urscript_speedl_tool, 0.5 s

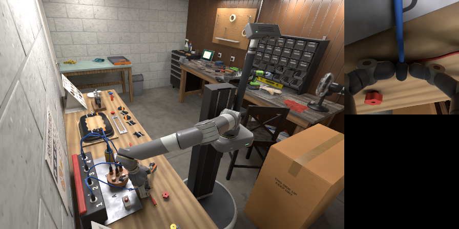R -92 861 663, 34 94 10, -10 -6 99, 18, tips 0 -21 158, 30 125 157, 0 20 160, -30 124 157. Base. Camera 867, 3 49 87, 100 -5 0

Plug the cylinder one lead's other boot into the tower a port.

speedl(in_tool([0.000, 0.000, 0.000, 0.00, 0.00, 0.00]), a=5)
rq_move(255)
set_thumb([0.000, 0.018, -0.009])
set_index([0.000, -0.012, 0.010])
set_middle([0.000, -0.032, -0.017])
set_ring([0.000, -0.009, 0.008])
set_base([0.000, 0.000, 0.000])
